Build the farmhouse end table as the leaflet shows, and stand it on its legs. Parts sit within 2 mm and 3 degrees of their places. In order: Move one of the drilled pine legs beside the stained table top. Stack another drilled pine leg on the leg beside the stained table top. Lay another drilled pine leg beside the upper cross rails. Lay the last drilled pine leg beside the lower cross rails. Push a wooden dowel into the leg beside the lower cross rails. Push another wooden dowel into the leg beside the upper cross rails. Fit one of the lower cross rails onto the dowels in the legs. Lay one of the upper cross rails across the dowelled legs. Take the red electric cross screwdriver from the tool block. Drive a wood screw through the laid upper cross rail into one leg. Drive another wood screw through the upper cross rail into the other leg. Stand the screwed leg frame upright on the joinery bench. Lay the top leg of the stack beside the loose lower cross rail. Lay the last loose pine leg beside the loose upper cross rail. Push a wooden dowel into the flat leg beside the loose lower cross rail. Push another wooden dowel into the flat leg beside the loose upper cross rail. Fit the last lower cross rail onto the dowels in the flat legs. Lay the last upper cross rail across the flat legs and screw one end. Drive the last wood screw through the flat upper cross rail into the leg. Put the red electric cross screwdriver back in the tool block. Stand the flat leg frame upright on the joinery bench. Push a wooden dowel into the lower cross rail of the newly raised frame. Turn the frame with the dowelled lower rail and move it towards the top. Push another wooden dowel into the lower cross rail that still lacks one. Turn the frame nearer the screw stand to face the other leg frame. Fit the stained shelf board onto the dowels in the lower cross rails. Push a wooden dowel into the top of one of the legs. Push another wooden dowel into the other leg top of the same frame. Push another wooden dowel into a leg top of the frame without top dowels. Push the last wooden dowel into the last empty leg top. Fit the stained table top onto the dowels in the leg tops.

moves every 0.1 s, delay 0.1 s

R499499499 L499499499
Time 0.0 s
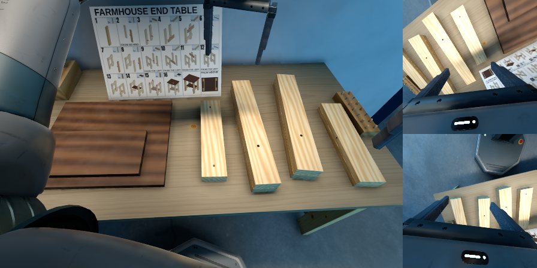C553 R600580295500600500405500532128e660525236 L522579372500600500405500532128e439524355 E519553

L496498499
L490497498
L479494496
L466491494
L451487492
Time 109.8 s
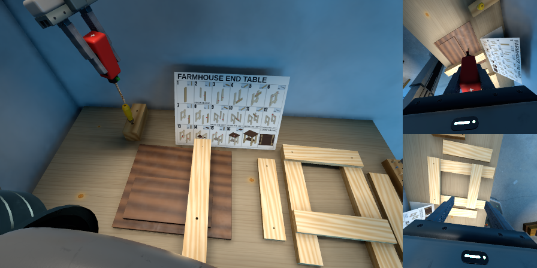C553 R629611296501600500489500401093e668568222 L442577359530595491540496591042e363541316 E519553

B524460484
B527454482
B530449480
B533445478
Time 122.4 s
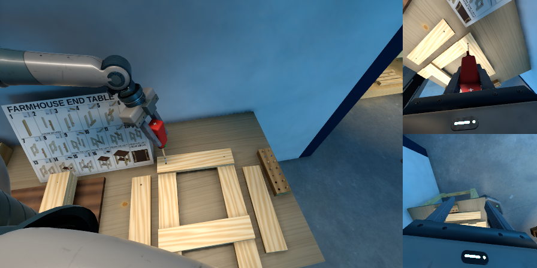C553 R628612296500600500489500401093e664568222 L466642348529595491532500595042e368557327 E519553

hold
hold
L501498499
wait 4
L497501500
L494505501
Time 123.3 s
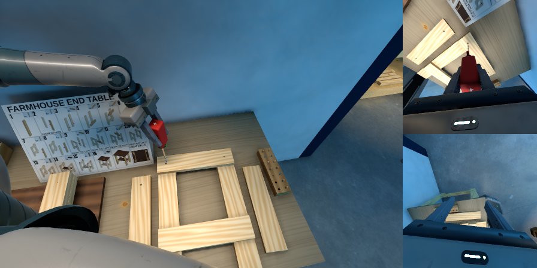C553 R628612296500600500489500401093e664568222 L466642348529595491532500595042e368557327 E519553

L494508501
L495510500
L498512499
L499515499
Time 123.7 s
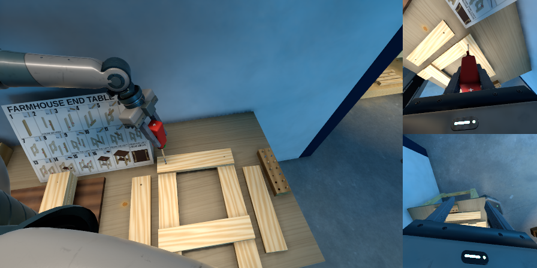C553 R628612296500600500489500401093e664568222 L464645348529595491532500595042e368558326 E519553

L500514499
L499512500
L499509499
L499507499
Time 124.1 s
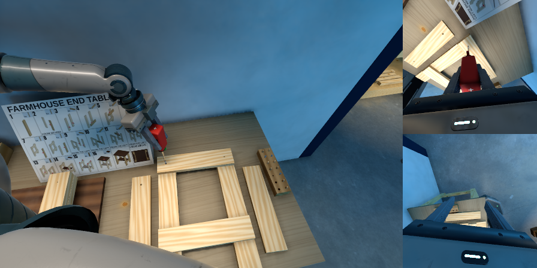C553 R628612296500600500489500401093e664568222 L464650348529595491532500595042e369560327 E519553

hold
L499504499499501500500
hold
hold
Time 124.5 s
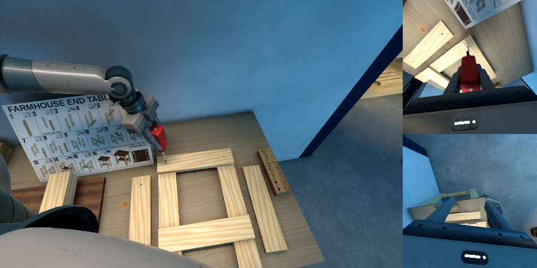C553 R628612296500600500489500401093e664568223 L464650349529595491532499595042e369560327 E519553

hold
hold
hold
L498503499
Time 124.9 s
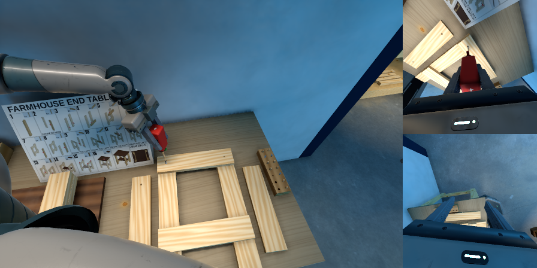C553 R628612296500600500489500401093e664568223 L464650349529595490533500595042e369560327 E519553

L498502500
L497502500
L497502499
L497502497
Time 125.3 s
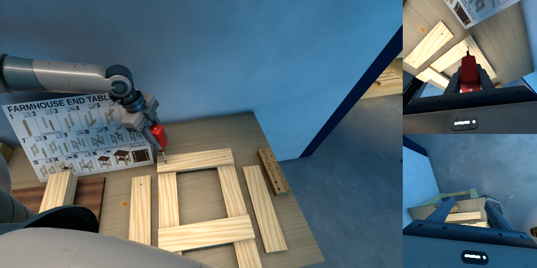C553 R628612296500600500489500401093e664568223 L464650349529595490533500595042e369560327 E519553

L497502496
L498502495
L499502496
L501502496
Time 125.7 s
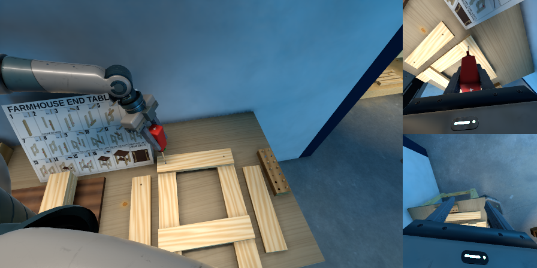C553 R628612296500600500489500401093e664568223 L464650348529595490533500595042e368560327 E519553

L502502497
L502502498
L502502499
L501502500
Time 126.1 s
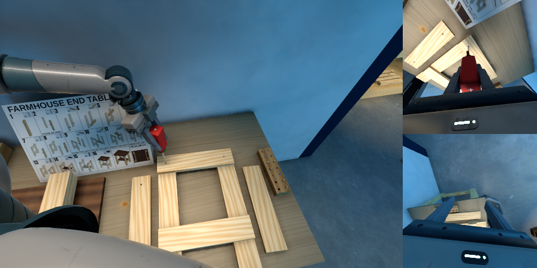C553 R628612296500600500489500401093e664568223 L464650348529595490533500595042e369560327 E519553

L500502501
hold
L499502502
L498502501
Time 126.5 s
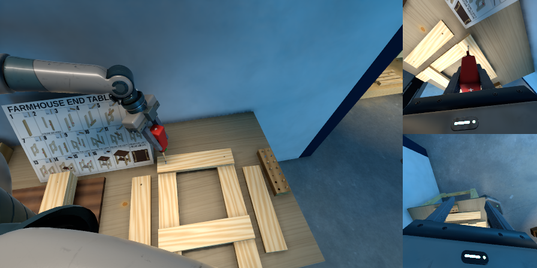C553 R628612296500600500489500401093e664568223 L465650349529595490533500595042e369560328 E519553

L497502500
L497503498
L497504497
L498504497
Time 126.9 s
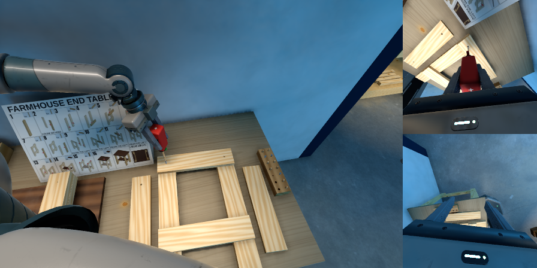C553 R628612296500600500489500401093e664568223 L464650349529595490533500594042e369560327 E519553

hold
hold
hold
hold
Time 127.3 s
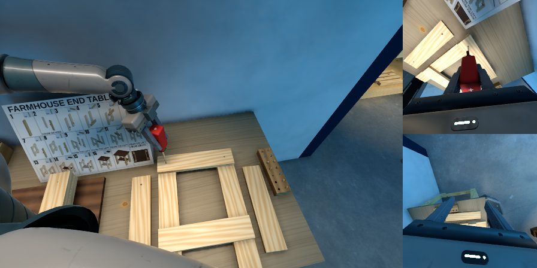C553 R628612296500600500489500401093e664568223 L464650349529595490533500595042e369561327 E519553

L498503500
L498502501
L497502501
L496502500
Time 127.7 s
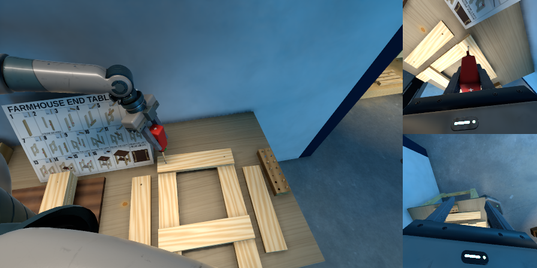C553 R628612296500600500489500401093e664568223 L464650349529595490533500595042e369560327 E519553

L496502497
L497502495
L499502494
L500502495
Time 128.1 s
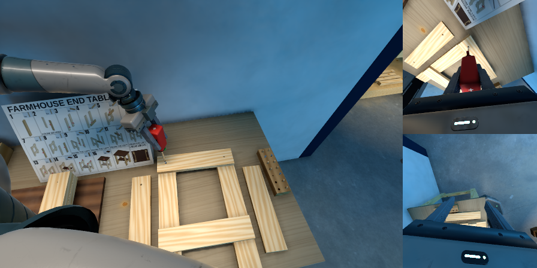C553 R628612296500600500489500401093e664568223 L464650349529595490533500595042e368560326 E519553

L501502496
L502502497
L503502498e504498505
L503502499
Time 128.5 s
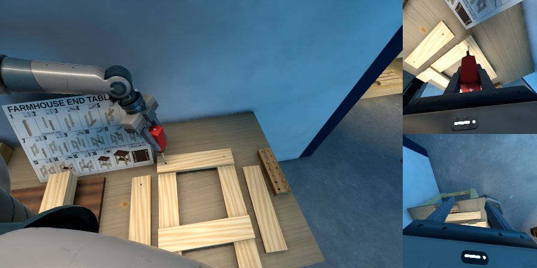C553 R628612296500600500489500401093e664568223 L464650348529595490533500595042e368560327 E519553

L502502500
L501502502
L499502502
L498502502
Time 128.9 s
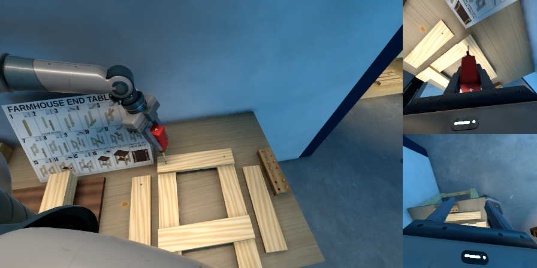C553 R628612296500600500489500401093e664568223 L465650349529595490533500595042e369560328 E519553

L497502502
L496502500
L497503498
L498504496
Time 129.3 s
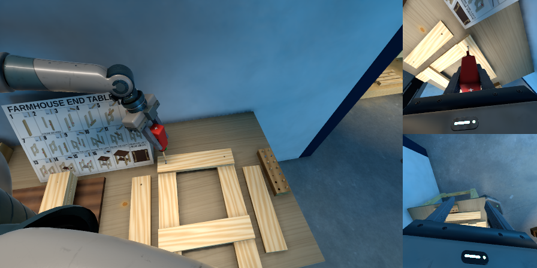C553 R628612296500600500489500401093e664568223 L465650349529595490533500595042e369560327 E519553

hold
L498504496
hold
hold
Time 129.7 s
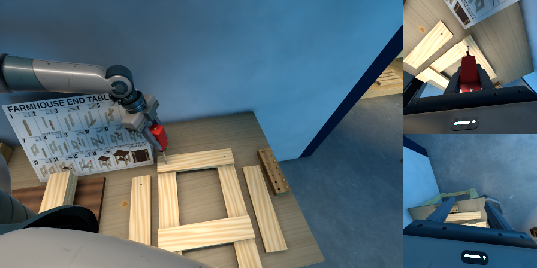C553 R628612296500600500489500401093e664568223 L465650349529595490533500595042e369560327 E519553

hold
hold
hold
L498503500
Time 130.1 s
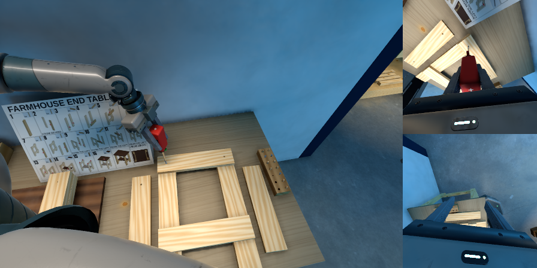C553 R628612296500600500489500401093e664568223 L464650349529595490533500595042e369560327 E519553

L498502501
L498502500
hold
L498502498
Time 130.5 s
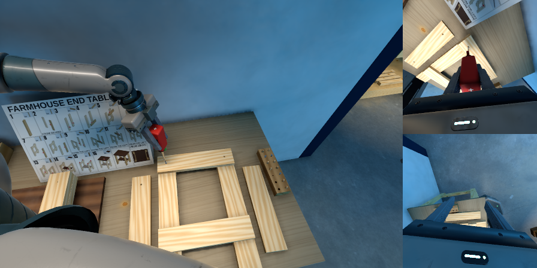C553 R628612296500600500489500401093e664568223 L464650349529595490533501595042e369560327 E519553

L498502497
hold
L499502497
L500502497
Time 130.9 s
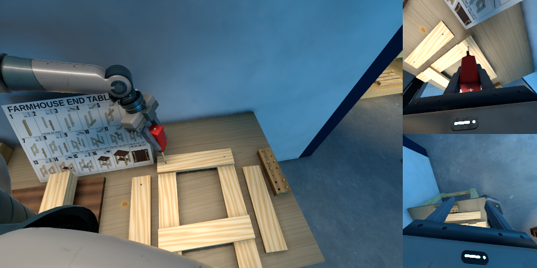C553 R628612296500600500489500401093e664568223 L464650349529595490533500595042e368560327 E519553

L501502497
L501502498
L501502499
L501502500
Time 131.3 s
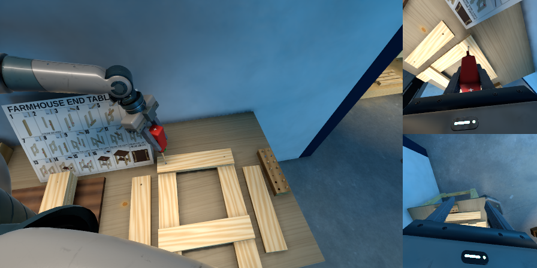C553 R628612296500600500489500401093e664568223 L464650348529595490533500595042e369560327 E519553

hold
L500502501
L499502501
L498502501
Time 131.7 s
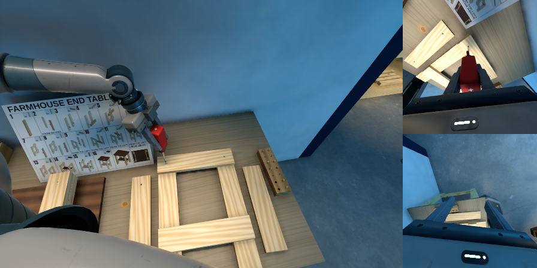C553 R628612296500600500489500401093e664568223 L465650349529595490533501595042e369560328 E519553

hold
L498503499
L498504497
hold
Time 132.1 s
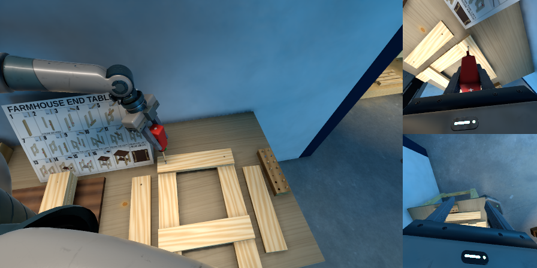C553 R628612296500600500489500401093e664568223 L464650349529595490533500595042e369560327 E519553

hold
hold
hold
hold
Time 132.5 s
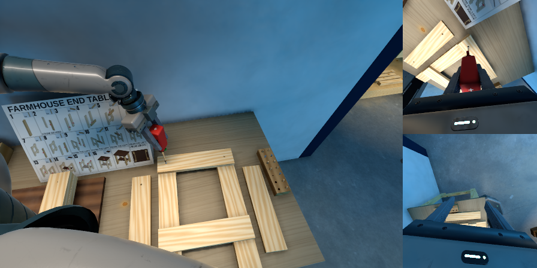C553 R628612296500600500489500401093e664568223 L464650349529595490533500595042e369560327 E519553

L499501499
L499499499
L499495499
L499491499
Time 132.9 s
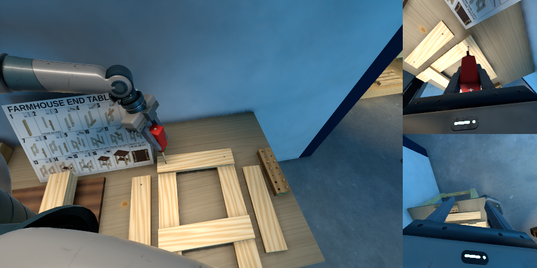C553 R628612296500600500489500401093e664568223 L464650349529595490533501595042e369560327 E519553

L500486499
L500482498
L500482498
L500483499
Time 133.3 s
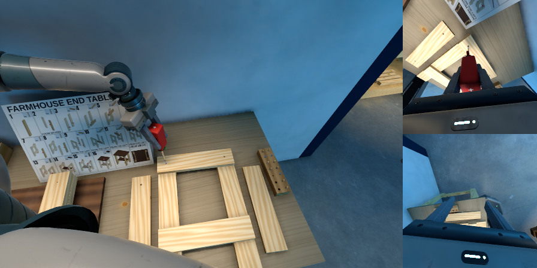C553 R628612296500600500489500401093e664568222 L464647348529595490533501595042e368558326 E519553

L500485500
L500488500
L499492499
hold
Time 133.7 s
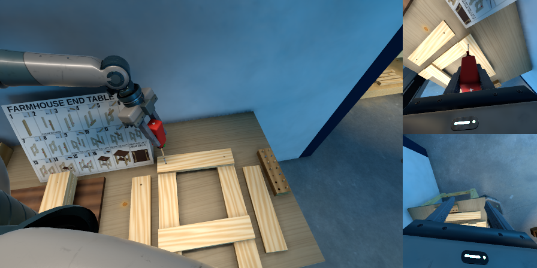C553 R628612296500600500489500401093e664568222 L464643348529595490533501595042e368557326 E519553

hold
hold
L500498499
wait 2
L500502499
L500506500
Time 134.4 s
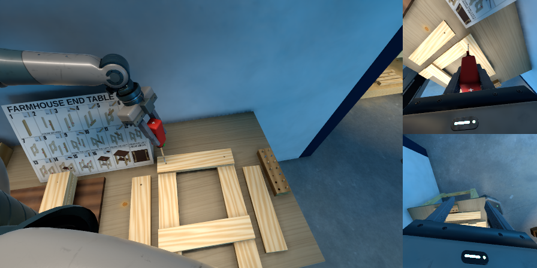C553 R628612296500600500489500401093e664568222 L464642348529595490533501595042e368557326 E519553

L499509500
L499510500
L499512499
L500513499
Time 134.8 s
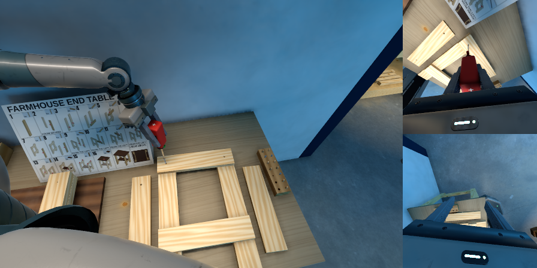C553 R628612296500600500489500401093e664568222 L464646349529595489533501595042e368559326 E519553

L500510498
L500506496
L500502496
L500500496
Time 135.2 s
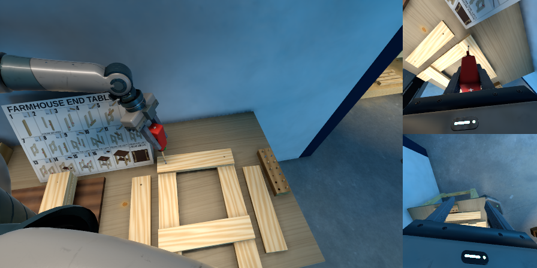C553 R628612296500600500489500401093e664568222 L464649348529595490533501595042e368560326 E519553

Le501496502
hold
hold
hold
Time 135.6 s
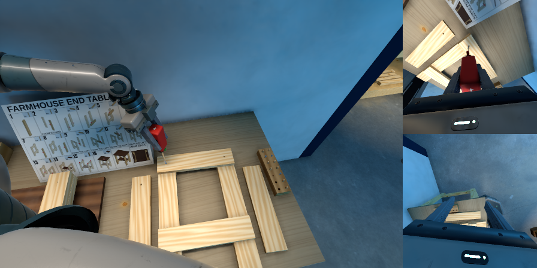C553 R628612296500600500489500401093e664568222 L464649348529595490533500595042e368559327 E519553

hold
hold
hold
L500498498
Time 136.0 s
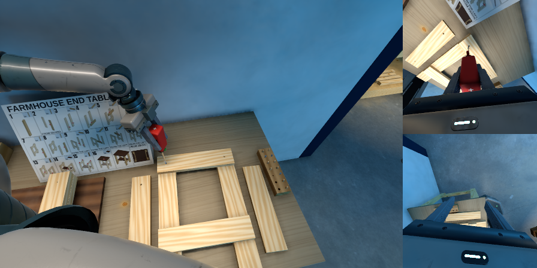C553 R628612296500600500489500401093e664568222 L464649348529595490533500595042e369559327 E519553

L501499498
L501499497
L501499497500500499500
hold
hold
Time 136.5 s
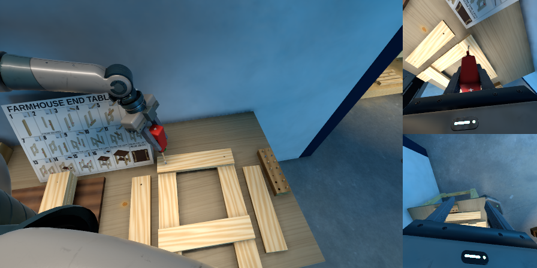C553 R628612296500600500489500401093e664568222 L465649347528595490533500595042e369559327 E519553

hold
hold
L501499498
L501499497
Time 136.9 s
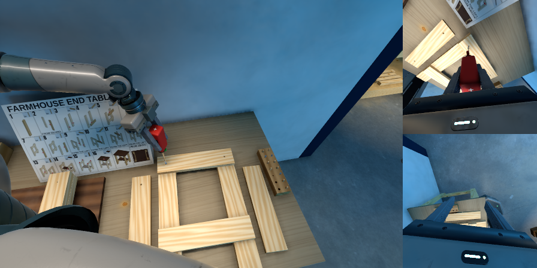C553 R628612296500600500489500401093e664568222 L465649347529595490533500595042e368559327 E519553

hold
hold
L500499497
hold
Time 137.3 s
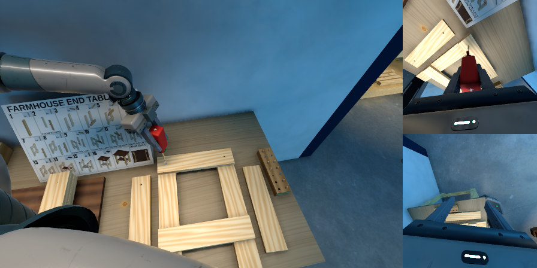C553 R628612296500600500489500401093e664568222 L465649347529595490533500595042e368559327 E519553

hold
hold
hold
L500499500
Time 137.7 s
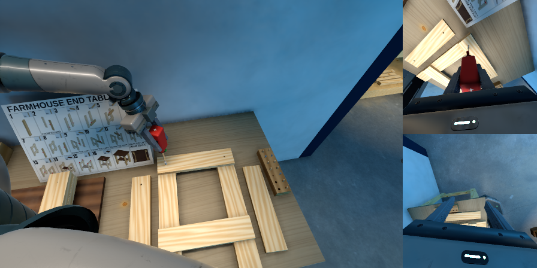C553 R628612296500600500489500401093e664568222 L465649347529595490533500595042e368559326 E519553

L499499501
L499500502
L498501503
L498502502
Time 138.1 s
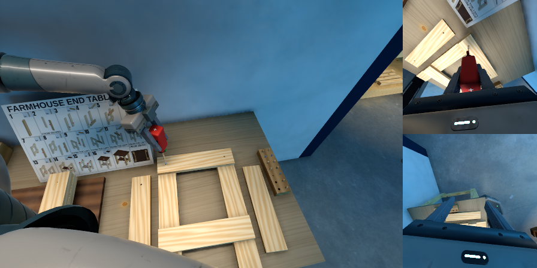C553 R628612296500600500489500401093e664568222 L465649347529595490533500595042e368559327 E519553

L499503501
L499504500
L500504499
hold
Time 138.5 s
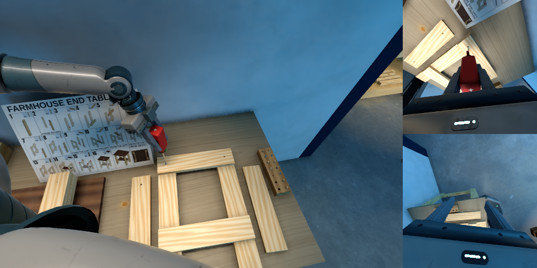C553 R628612296500600500489500401093e664568222 L464651348529595490533500595042e369560327 E519553

hold
hold
L499502499
hold
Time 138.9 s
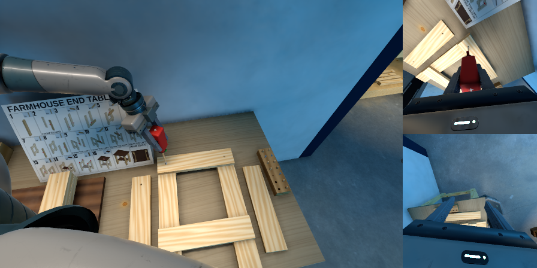C553 R628612296500600500489500401093e664568223 L465651348529595490533500595042e369560327 E519553

L499505499
L499507499
hold
L499508498
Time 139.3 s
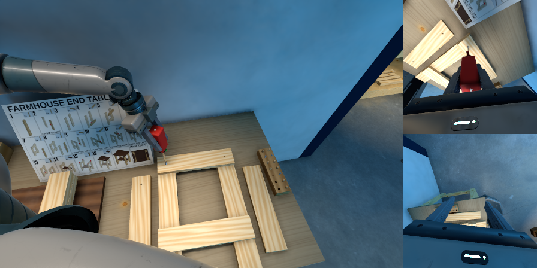C553 R628612296500600500489500401093e664568223 L465651348529595490532500595042e369560328 E519553

hold
hold
hold
L499508499
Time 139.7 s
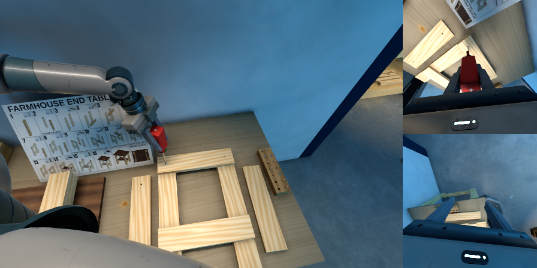C553 R628612296500600500489500401093e664568223 L465651348529595490532500595042e369560328 E519553

hold
L499508499
hold
hold
